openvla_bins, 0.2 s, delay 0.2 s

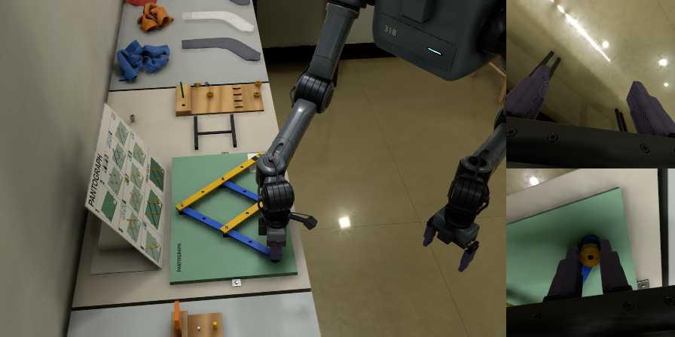R 60 221 1495, 0 74 68, -2 68 -74, 24. L 480 210 1386, 1 74 67, 65 51 -56, 94. Base. Camera 1220, 0 -74 -67

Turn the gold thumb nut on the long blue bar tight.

128 128 128 128 191 185 1 128 128 128 128 128 128 255 128 128 128
